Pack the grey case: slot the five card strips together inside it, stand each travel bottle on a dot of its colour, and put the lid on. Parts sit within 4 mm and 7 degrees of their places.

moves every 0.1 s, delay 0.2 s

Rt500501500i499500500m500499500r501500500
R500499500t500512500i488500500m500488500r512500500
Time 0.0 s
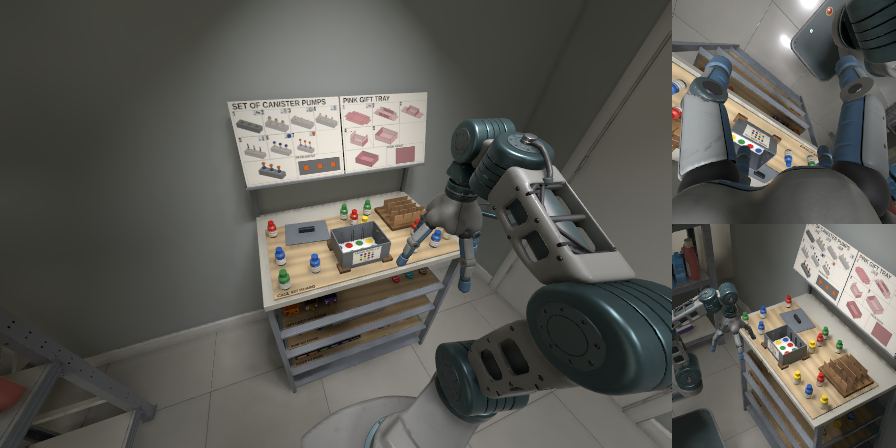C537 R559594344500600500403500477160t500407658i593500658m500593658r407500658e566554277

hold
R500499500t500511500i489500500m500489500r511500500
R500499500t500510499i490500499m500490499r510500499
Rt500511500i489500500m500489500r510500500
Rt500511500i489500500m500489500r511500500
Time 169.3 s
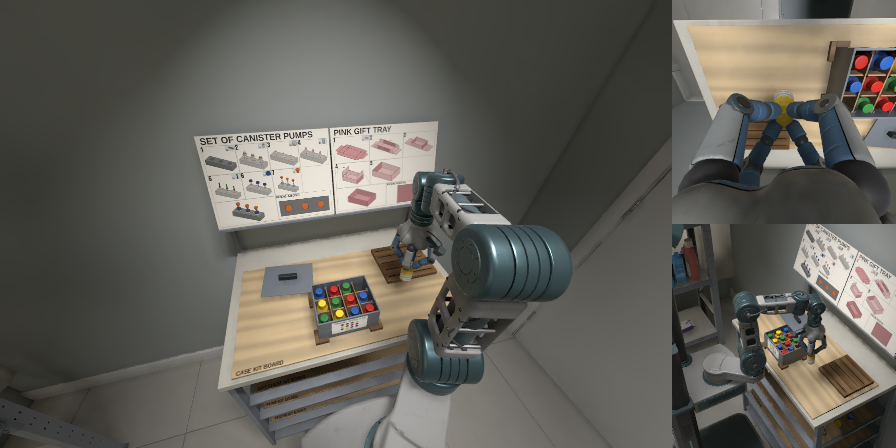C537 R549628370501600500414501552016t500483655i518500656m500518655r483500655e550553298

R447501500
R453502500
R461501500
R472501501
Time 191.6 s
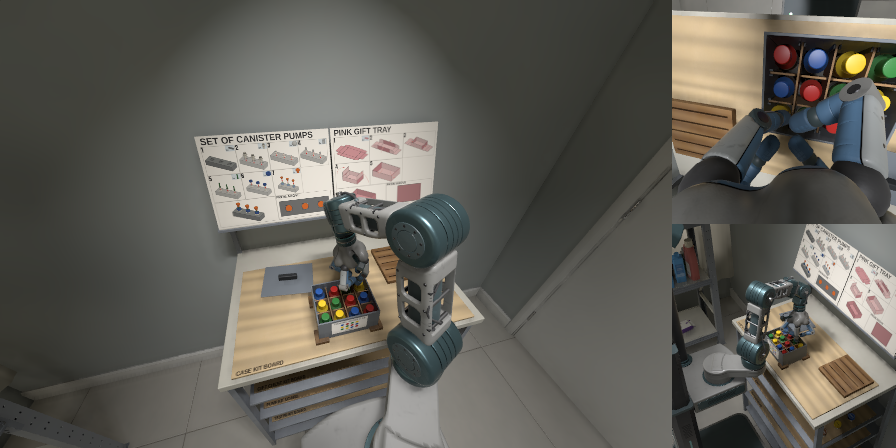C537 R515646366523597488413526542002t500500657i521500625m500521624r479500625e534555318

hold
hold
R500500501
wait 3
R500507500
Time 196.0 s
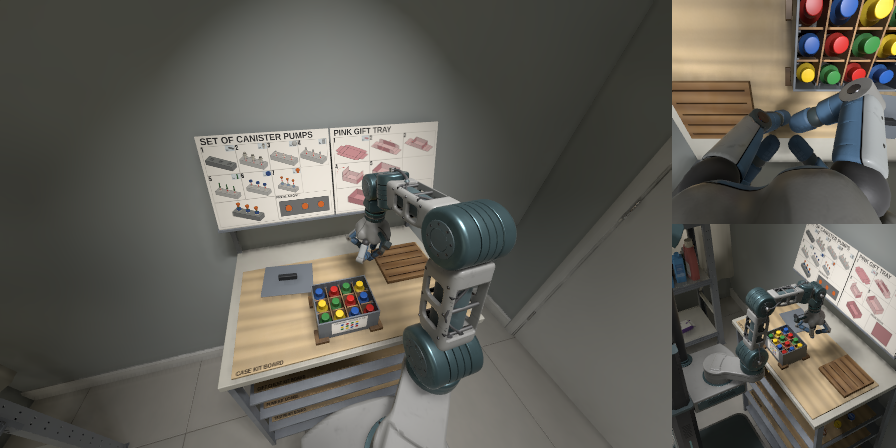C537 R526634382500600500414500551002t500500657i521500625m500521624r479500625e547554314

Rt500421501i560500530m500560530r440500530
Rt500433492i555500516m500555516r445500516
Rt500461490
Ri520500497m500520497r480500497
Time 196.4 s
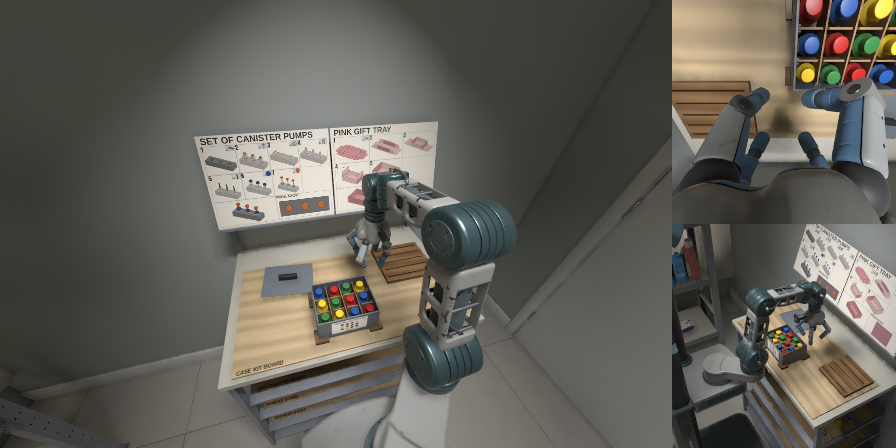C537 R526634382500600500414500551113t500433666i564500659m500564659r435500659e547554314

hold
hold
R492498501t500511499i490500499m500490499r510500499
R481496502500501500500t500512500
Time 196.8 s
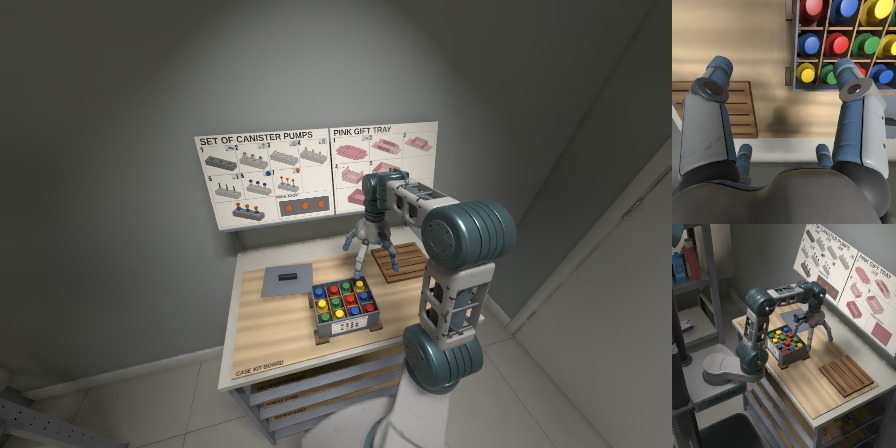C537 R526634382500600500414500551160t500407658i592500658m500592658r408500658e547554314

R467496503500502500500t500511500i489500500m500489500r511500500
R456498504500502500500t500511499i490500499m500489499r510500499
R450500505500502500500t500511500i489500500m500489500r511500500
R448500506500502500500t500511500i489500500m500489500r511500500
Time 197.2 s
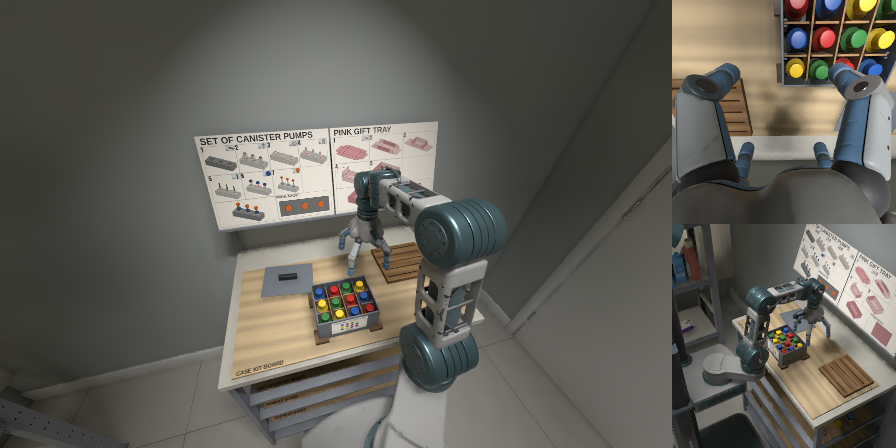C537 R516632383500600500415500553142t500419658i581500658m500581658r419500658e541554317

R448500505500502500500t500512500i488500500m500488500r512500500
R448500505500502500500t500512500i489500500m500488500r511500500
R448500505500502501500t500512500i489500500m500488500r511500500
R448501505500502501500t500512500i489500500m500488500r511500500
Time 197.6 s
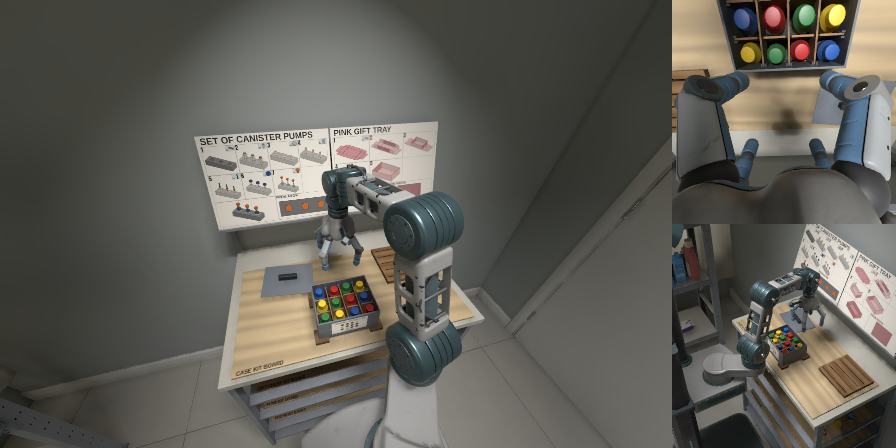C537 R494632385501600500417501556114t500434658i568500658m500567658r432500658e528557324

R449503505500502500500t500512500i489500500m500488500r511500500
R450506505501502500500t500512500i488500500m500488500r512500500
R453513505501502501500t500512500i488500500m500488500r512500500
R458518504500502501500t500512500i488500500m500488500r512500500
